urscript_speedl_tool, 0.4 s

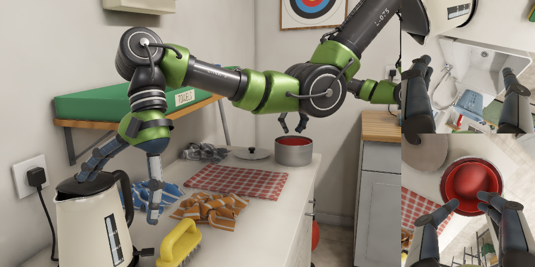R 353 345 1268, -3 100 -1, 98 3 21, 33, tips 0 -26 145, 12 25 146, -12 25 146. L -149 232 500, -45 88 -16, 82 33 -47, 126, tips 0 75 145, 12 -74 147, -12 -74 147. Base. Camera 482, -1 26 96, 100 5 0

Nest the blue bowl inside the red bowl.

speedl(in_tool([-0.002, -0.002, -0.056, 0.00, 0.00, 0.00]), a=5) # right
rq_move(187) # right
set_thumb([0.000, 0.000, 0.000]) # right
set_index([0.000, 0.000, 0.000]) # right
set_middle([0.000, 0.000, 0.000]) # right
speedl(in_tool([0.000, 0.000, 0.000, 0.00, 0.00, 0.00]), a=5) # left
rq_move(0) # left
set_thumb([0.000, 0.000, 0.000]) # left
set_index([0.000, 0.000, 0.000]) # left
set_middle([0.000, 0.000, 0.000]) # left
set_base([0.000, 0.000, 0.000])
